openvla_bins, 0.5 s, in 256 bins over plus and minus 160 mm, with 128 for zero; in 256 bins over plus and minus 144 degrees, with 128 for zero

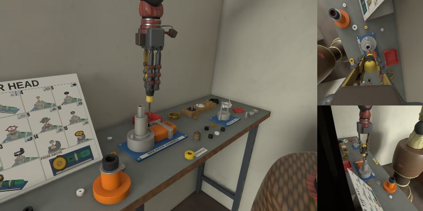R -30 -77 680, -3 93 36, -50 -33 80, 31. Camera 411, 3 -93 -36

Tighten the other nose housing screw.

129 131 131 130 85 112 42
